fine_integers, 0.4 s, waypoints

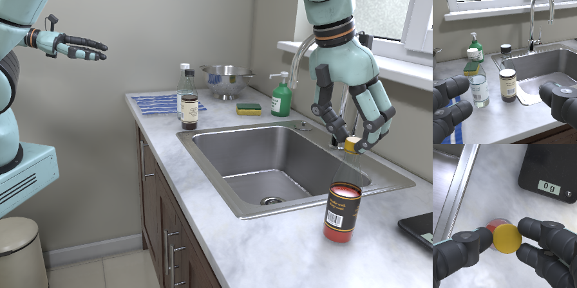R 208 -858 1114, 20 -32 -93, -66 -74 11, 25, tips 0 -24 176, 15 23 178, -15 24 178. L 608 -105 1149, 30 -93 -23, -95 -31 0, 73, tips 0 49 177, 15 -47 178, -15 -48 178. Camera -421 -767 1335, 90 22 -39, 25 -97 3
20832,-85822,111402,26975,-9946,4452,2477,0,-2411,17601,1517,2264,17762,-1517,2368,17760,60765,-10481,114936,16287,-11825,12938,7339,0,4862,17652,1517,-4698,17782,-1517,-4755,17806

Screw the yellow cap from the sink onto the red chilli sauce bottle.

20832,-85752,110904,26977,-9943,4449,2241,0,-2315,17578,1517,1864,17762,-1517,2235,17733,60786,-10447,114924,16287,-11825,12935,7409,0,4948,17691,1517,-4734,17785,-1517,-4791,17810
